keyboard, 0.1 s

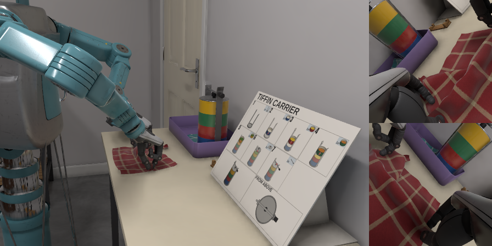R -103 436 1038, -1 100 0, 84 1 55, 0, tips 16 40 122, 16 55 124, 7 45 63. L -156 438 1239, 0 100 0, -99 0 -10, 13, tips 16 -27 123, 16 -67 123, 6 -44 72. Base. Camera 1232, 0 27 96, 100 -2 0

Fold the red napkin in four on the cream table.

L> x13 middle 0 0 -1
